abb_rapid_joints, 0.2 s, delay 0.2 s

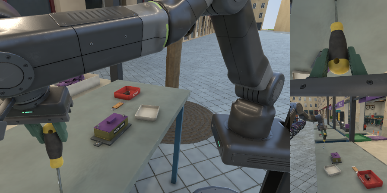R joints -46 58 40 -19 92 120, 611 377 187, 11 -35 -93, 95 30 0, 33. Torso joints 478. Base. Camera 364 643 404, 16 -91 -38, -99 -17 0
MoveAbsJ [-46.0,58.2,40.3,-19.0,92.0,119.7], vmax, fine, tool0;
g_MoveTo 32.7;
Set_torso [477.9];
Set_base [0.0,0.0,0.0];

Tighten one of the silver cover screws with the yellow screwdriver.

MoveAbsJ [-50.9,63.2,40.7,-35.5,96.0,120.0], vmax, fine, tool0;
g_MoveTo 0.0;
